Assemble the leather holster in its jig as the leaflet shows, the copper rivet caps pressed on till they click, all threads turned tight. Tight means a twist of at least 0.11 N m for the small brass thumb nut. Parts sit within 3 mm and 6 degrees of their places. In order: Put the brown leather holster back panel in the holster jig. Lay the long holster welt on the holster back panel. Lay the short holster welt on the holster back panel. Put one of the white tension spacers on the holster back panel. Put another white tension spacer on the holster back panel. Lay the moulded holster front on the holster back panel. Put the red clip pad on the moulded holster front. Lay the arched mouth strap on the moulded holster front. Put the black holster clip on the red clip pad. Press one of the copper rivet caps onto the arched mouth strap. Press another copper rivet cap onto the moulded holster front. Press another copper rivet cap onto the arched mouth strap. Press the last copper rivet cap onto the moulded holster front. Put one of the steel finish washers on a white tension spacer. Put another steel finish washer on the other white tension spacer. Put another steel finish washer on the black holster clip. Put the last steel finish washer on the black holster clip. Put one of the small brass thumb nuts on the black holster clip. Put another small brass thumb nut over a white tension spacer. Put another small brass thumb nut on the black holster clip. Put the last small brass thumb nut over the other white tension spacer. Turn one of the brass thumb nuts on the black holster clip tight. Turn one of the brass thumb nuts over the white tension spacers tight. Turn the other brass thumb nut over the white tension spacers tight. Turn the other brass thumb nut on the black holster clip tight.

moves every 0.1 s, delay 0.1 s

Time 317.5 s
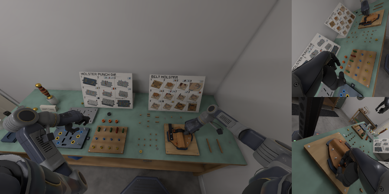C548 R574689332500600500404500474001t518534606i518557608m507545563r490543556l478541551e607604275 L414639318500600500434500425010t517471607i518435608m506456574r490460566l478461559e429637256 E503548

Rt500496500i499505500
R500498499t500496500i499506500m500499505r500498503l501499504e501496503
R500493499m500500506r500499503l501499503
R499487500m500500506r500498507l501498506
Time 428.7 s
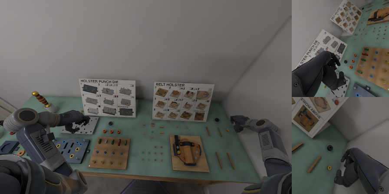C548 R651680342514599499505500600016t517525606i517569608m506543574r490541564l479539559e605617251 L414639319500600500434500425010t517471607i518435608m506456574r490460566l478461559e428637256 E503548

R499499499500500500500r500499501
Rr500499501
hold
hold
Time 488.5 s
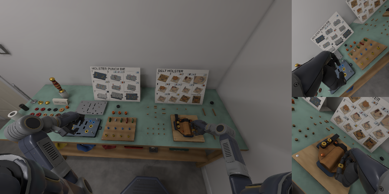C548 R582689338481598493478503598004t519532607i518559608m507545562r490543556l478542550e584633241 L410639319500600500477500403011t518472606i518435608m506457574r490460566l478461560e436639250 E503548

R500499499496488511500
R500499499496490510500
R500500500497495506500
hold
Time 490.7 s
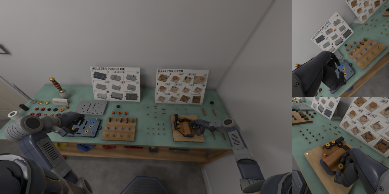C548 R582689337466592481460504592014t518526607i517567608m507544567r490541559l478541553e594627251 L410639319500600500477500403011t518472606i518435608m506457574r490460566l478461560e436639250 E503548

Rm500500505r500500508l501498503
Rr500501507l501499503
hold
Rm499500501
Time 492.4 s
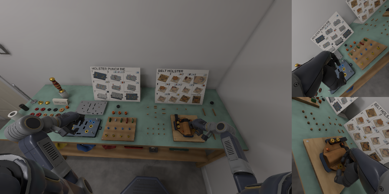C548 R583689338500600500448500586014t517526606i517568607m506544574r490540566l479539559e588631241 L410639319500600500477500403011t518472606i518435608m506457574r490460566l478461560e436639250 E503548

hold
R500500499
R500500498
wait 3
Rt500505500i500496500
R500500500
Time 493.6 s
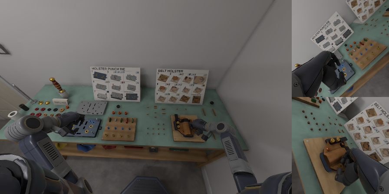C548 R583689338500600500448500586007t518531606i518562608m506544574r490540566l479539559e588631241 L410639319500600500477500403011t518472606i518435608m506457574r490460566l478461560e436639250 E503548

Rt500499500i500499500
Rt500504499i500498499m500500499r500500498l500501500
Rt501507498i501497498m500500497r500500497l500501498
Ri501496497r500500497l501500497
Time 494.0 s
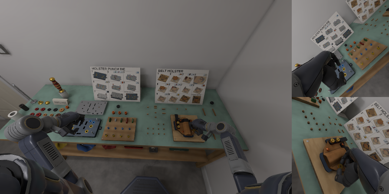C548 R583689338500600500449500586006t518530606i518560608m506544574r490540565l479539559e588631241 L411639319500600500477500403011t518472606i518435608m506457574r490460566l478461560e436639250 E503548

Rt500506498i501494497m500500497r500500497l501500497
R500499499m500500497r500500497
Rm500500497r500500497l500500498
Rm500500497r500500497l500500498
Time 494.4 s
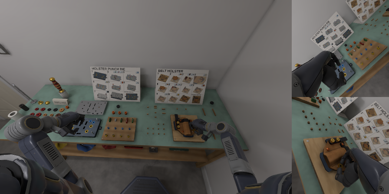C548 R583689338500600500449500586004t518532606i518560608m507544570r490540562l479539556e588631241 L410639319500600500477500403011t518472606i518435608m506457574r490460566l478461560e436639250 E503548

Rm500500497r500500497l500501498
hold
R500500499i501493497m500500497r500501498l500501498
R500501499
R500501499500504500500
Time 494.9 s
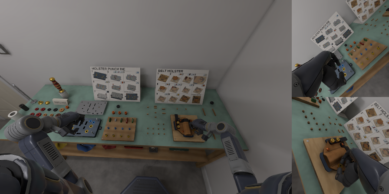C548 R583689338500600500449500586004t518532606i518560608m507544566r491540558l479540553e588631241 L410639319500600500477500403011t518472606i518435608m506457574r490460566l478461560e436639250 E503548

R500501499500511500500i501494497m500501498r499501499l500501499
R500501499500516500500
R500501499500517500500
R500501499500517500500r500502499
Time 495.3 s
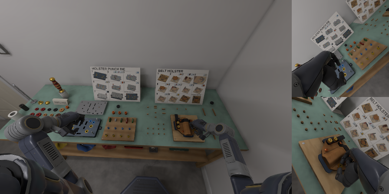C548 R583689338500600500461500592005t517532606i518560608m507545563r490541557l478541551e583633239 L411639319500600500477500403011t518472606i518435608m506457574r490460566l478461560e436639250 E503548

R500501499500517500500
R500501499500517500500e477508495
R500501499500518500500
R500501499500514500500
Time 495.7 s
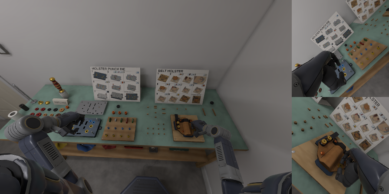C548 R584689338500600500486500599005t517532606i518560608m507545563r490543556l478542551e573637237 L411639319500600500477500403011t518472606i518435608m506457574r490460566l478461560e436639250 E503548

hold
hold
hold
R500500499t501502499i501497499
Rt499500500i500499500
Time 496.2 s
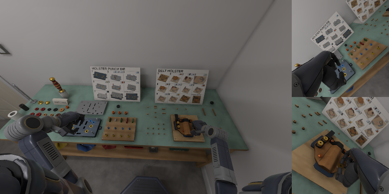C548 R584689338500600500498500600005t517532606i518560608m507545563r490543556l478542551e568638237 L411639319500600500477500403011t518472606i518435608m506457574r490460566l478461560e436639251 E503548

R500500498t500498500i500501500
Rt500496501i499503500
Rt500496500i499504499
R500499499t500498500i500503500
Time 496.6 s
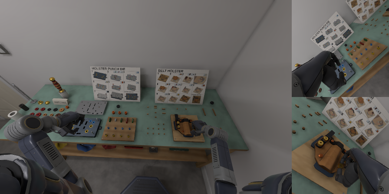C548 R583689337500600500498500600009t517529607i518562608m507545563r490543556l478542551e567638236 L411639319500600500477500403011t518472606i518435608m506457574r490460566l478461560e436639250 E503548

R500493499
R501486499i500502500m500500501r500500501l500500501
R501478499m500499505r500497503
R500470499m500498507r500498506l501498505
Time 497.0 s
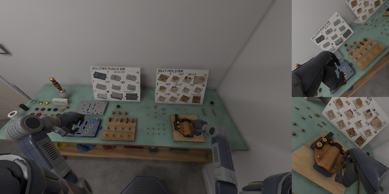C548 R584685337500600500498500600012t517528607i518565608m507545564r490543557l478542552e567638236 L411639319500600500477500403011t518472606i518435608m506457574r490460566l478461560e436639250 E503548

R500461499m500499507r500500505l500499503e517496501
R500454499m500500506r500500503l501497504e524494503
R499451499r500500502l501498503e527492506
R500451499r500500502e529490509
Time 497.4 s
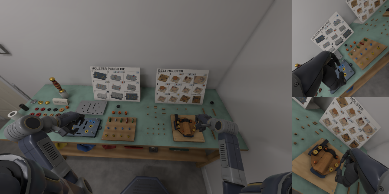C548 R584667337500600500498500600011t517528607i518566607m507543572r490541562l479539556e573637237 L411639319500600500477500403011t518472606i518435608m506457574r490460566l478461560e436639250 E503548

R500453499m500500501r500500502e530488512
R500456499r500500502l500500501e529487513
R500465499e524489512
R500476499500500500500r500499502l500501501e517491510
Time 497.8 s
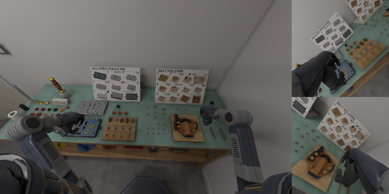C548 R584647337500600500498500600011t517528607i518566607m507543574r490541565l479538558e586632242 L410639319500600500477500403011t518472606i518435608m506457574r490460566l478461560e436639250 E503548

R499487499
Rl500501501
hold
hold
Lt500501501i499498502
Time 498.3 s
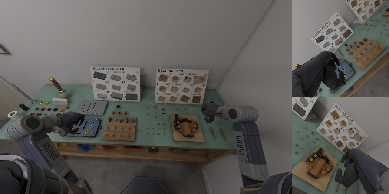C548 R583642337500600500498500600011t517528607i518566607m507543574r490540566l479539560e590629244 L410639319500600500477500403011t518472606i518435608m506457574r490460566l478461560e436639250 E503548

Lt500507509i497491511
Lt500518517i497476517
Lt499531515i498468512
Lt498530507i500475504
Lt499521500
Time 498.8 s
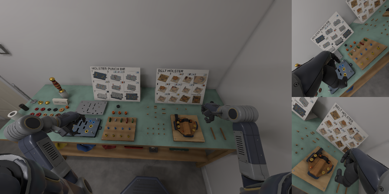C548 R583642337500600500498500600011t517528607i518566607m507543574r490540566l479539560e590629244 L410639319500600500477500403042t518491623i514410625m506457574r490460566l478461560e436639250 E503548

Lt499510499i501494499
Lt499504499
hold
hold
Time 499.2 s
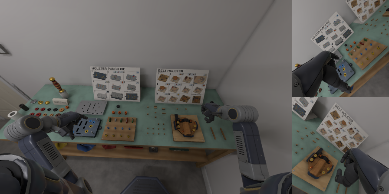C548 R583642337500600500498500600011t517528607i518566607m507543574r490540566l479539560e590629244 L410639319500600500477500403071t516512623i515395624m506457574r490460566l478461560e436639250 E503548

Rt501499501i500501502
Rt501493509i498509511
Rt502482516i497523517
Rt499469515i498531513
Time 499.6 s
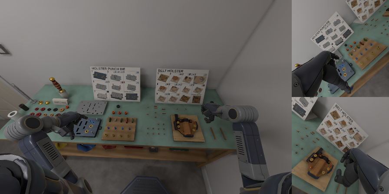C548 R583642337500600500498500600015t518526609i517569612m507543574r490540566l479539560e590629244 L410639319500600500477500403071t515512623i515395624m506457574r490460566l478461560e436639250 E503548

Rt498470508i500525505
Rt498479501
Rt498490498i500506498
Ri500503499
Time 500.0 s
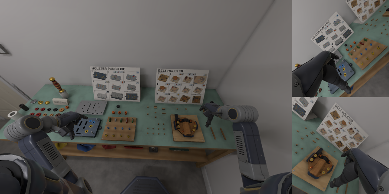C548 R583642337500600500498500600066t516492624i515602625m507543574r490540566l479539560e590629244 L410639319500600500477500403071t515512623i515395624m506457574r490460566l478461560e436639250 E503548

hold
hold
hold
hold
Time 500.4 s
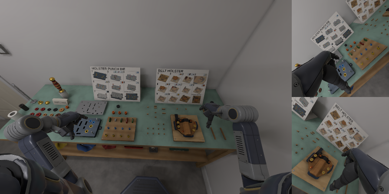C548 R583642337500600500498500600071t515488623i515605624m507543574r490540566l479539560e590629244 L410639319500600500477500403071t515512623i515395624m506457574r490460566l478461560e436639250 E503548

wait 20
B501499500
B505490501
B512477501
B517468502
B517467502
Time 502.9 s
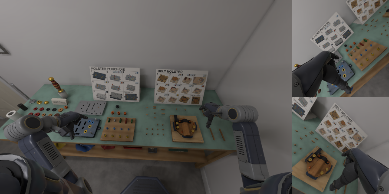C548 R584641338501600501498499600071t515488623i515605624m507543574r490540566l479539560e593629246 L412639320501600500477500403071t515512623i515395624m506457574r490460566l478461560e439639252 E503548

B513475501
R498498498
hold
hold
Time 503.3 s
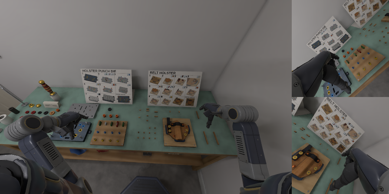C549 R582643336499600500498500600071t515488623i515605624m507543574r490540566l479539560e586629242 L409638318499600499477499403071t515512623i515395624m506457574r490460566l478461560e431639248 E503548

hold
hold
hold
hold
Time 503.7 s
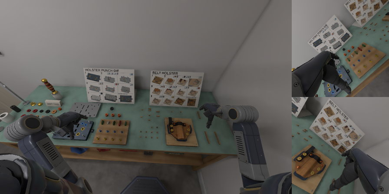C548 R584641337500600500498500600071t515488623i515605624m507543574r490540566l479539560e592629245 L411639320500600500477500403071t515512623i515395624m506457574r490460566l478461560e437639251 E503548

hold
hold
hold
hold
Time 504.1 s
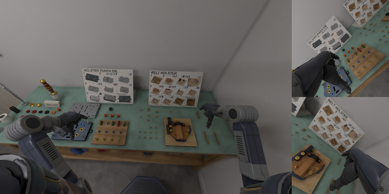C548 R583642337500600500498500600071t515488623i515605624m507543574r490540566l479539560e590629244 L410639319500600500477500403071t515512623i515395624m506457574r490460566l478461560e435639250 E503548

hold
hold
hold
R500501499 L500502499
